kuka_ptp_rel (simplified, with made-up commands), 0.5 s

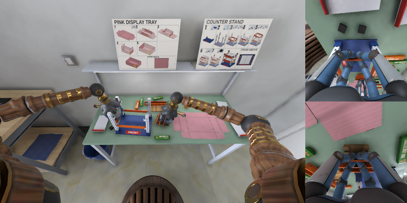R joints 48 66 -98 112 66 -81 -50, 612 -108 28, 6 18 -98, -43 90 13, 8, tips 0 -13 178, 13 -1 178, -2 14 179, -15 2 179. L joints 65 86 -103 116 88 -71 -89, 587 273 101, -1 -21 -98, 76 63 -14, 7, tips 0 13 178, 12 0 178, -1 -14 179, -14 -1 178. Torso joints 319. Base. Head 0 46. Camera 116 0 765, 69 0 -72, 0 -100 0

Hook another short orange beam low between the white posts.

R: GRIP(0.0)
R: SET_middle({middle_x 1.3, middle_y 0.0, middle_z -0.7})
R: SET_ring({ring_x -0.5, ring_y -1.3, ring_z -0.3})
L: GRIP(13.3)
L: SET_thumb({thumb_x 2.0, thumb_y 14.8, thumb_z 6.9})
L: SET_index({index_x 14.7, index_y 6.6, index_z 6.4})
L: SET_middle({middle_x -6.8, middle_y -17.0, middle_z 7.1})
L: SET_ring({ring_x -17.8, ring_y -9.3, ring_z 8.2})
